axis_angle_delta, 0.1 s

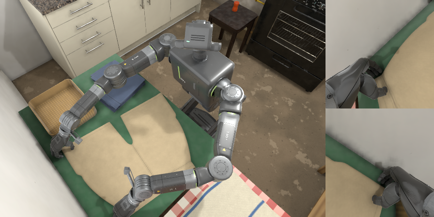R 787 -164 796, 0 0 -100, 100 -2 0, 45, tips 15 17 124, 21 76 125, 4 77 126, -12 77 122, -27 80 109. L 704 250 797, 0 0 -100, -100 7 0, 45, tips 15 -17 124, 21 -77 125, 4 -77 125, -12 -77 122, -27 -79 109. Base. Camera 667 475 1871, -34 -41 -85, -77 64 0

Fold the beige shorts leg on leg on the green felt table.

right position: -0.1 0.0 -0.1; rotation: 0.01 -0.74 -0.67 0.1; gripper: 4.1; thumb: 0.0 0.4 0.0; index: 0.0 -0.2 0.0; middle: 0.0 -0.2 -0.1; ring: 0.0 -0.5 0.0; little: 0.0 -0.5 0.0
left position: 0.0 0.0 -0.1; gripper: 4.0; thumb: 0.0 -0.4 0.0; index: 0.0 0.2 0.0; middle: 0.0 0.2 0.0; ring: 0.0 0.4 0.0; little: 0.0 0.4 0.0
base: 0.0 0.0 0.0
